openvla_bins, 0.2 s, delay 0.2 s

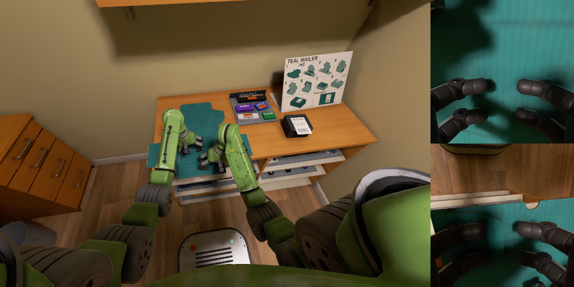R -21 111 771, -29 57 77, -95 -5 -31, 30, tips 18 -23 130, 18 23 131, -18 23 130, -18 -24 131. L -114 33 835, 22 52 82, -97 24 11, 29, tips 18 22 130, 18 -23 130, -18 -23 131, -18 23 130. Base. Camera 1472, 0 -57 -82

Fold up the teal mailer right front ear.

139 98 120 129 135 123 60 128 128 128 128 128 128 128 128 128 128 130 128 128 128 128 128 128 128 71 128 129 128 128 128 128 128 128 128 128 128 128 128 128 128
